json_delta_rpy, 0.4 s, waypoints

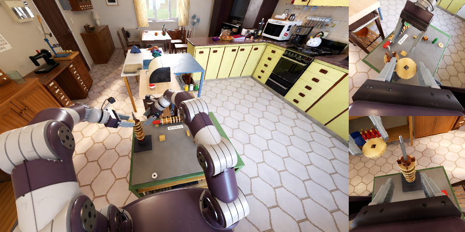R 566 63 296, 0 72 -70, 100 1 0, 71. L 504 149 355, 30 -65 -70, -90 -43 1, 57. Base. Camera 23 -15 837, 69 -14 -71, -19 -98 0

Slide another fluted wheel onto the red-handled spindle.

{"right": {"position": {"x": -16.7, "y": -110.3, "z": -60.9}, "rotation": {"roll": -0.3, "pitch": 0.1, "yaw": 2.5}}, "left": {"position": {"x": 28.6, "y": 11.3, "z": 38.1}, "rotation": {"roll": -0.2, "pitch": -0.1, "yaw": 12.5}, "grip": 0.53}, "base": {"forward": 0.1, "left": 0.0, "turn_left": 0.0}}
